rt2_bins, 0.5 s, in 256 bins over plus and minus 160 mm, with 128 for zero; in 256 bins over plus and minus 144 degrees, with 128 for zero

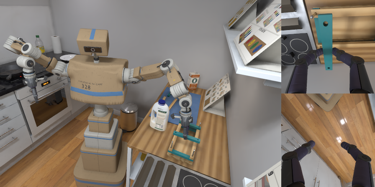R 294 -317 256, 1 0 -100, 80 61 1, 62, tips 0 -40 146, 0 39 147. L 386 632 166, 8 22 -97, -94 34 0, 15, tips 0 15 145, 0 -16 146. Base. Camera 1110 372 837, -87 -4 -50, -8 99 7

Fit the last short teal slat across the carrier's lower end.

0 128 131 129 128 128 128 130 128 128 128 128 128 128 128 131 126 128 128 128 254 128 128 128 128 128 128 128 127 128
